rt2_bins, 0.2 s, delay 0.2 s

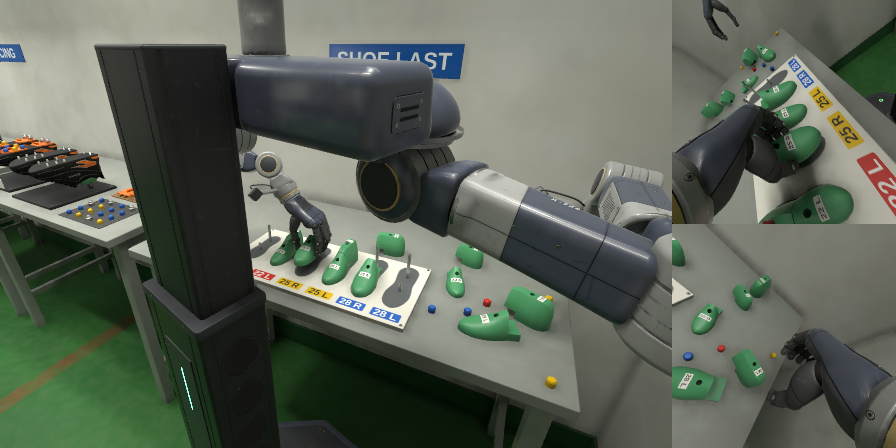R 425 -377 155, 0 0 -100, 94 35 0, 61, tips 15 9 124, 21 85 125, 4 84 125, -13 85 122, -28 87 109. L 247 155 66, 0 -1 -100, -26 97 0, 41, tips 15 -18 124, 21 -74 126, 4 -73 126, -12 -71 122, -27 -69 109. Base. Camera -311 -438 545, 67 59 -45, 66 -75 0

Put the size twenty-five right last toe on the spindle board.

0 128 128 128 128 128 128 94 128 128 128 128 128 128 128 128 128 128 128 128 128 128 128 128 128 128 128 128 128 186 129 127 127 128 128 128 128 128 128 128 128 128 128 128 128 128 128 128
